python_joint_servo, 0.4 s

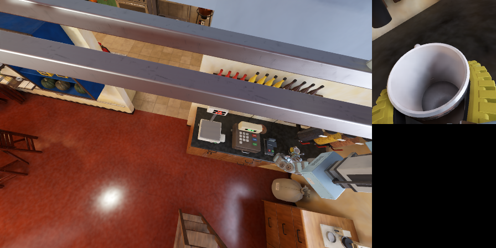R joints 43 -4 -22 24 19 -21 -85, 666 -1 989, 85 25 -47, 28 -96 0, 76. Torso joints 513. Base. Camera -987 552 2621, 27 30 -91, 86 -50 9
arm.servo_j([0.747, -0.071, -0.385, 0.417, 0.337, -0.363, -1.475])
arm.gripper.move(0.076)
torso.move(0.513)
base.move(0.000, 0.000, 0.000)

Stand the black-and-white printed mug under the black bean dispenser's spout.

arm.servo_j([0.743, -0.023, -0.396, 0.310, 0.331, -0.262, -1.508])
arm.gripper.move(0.053)
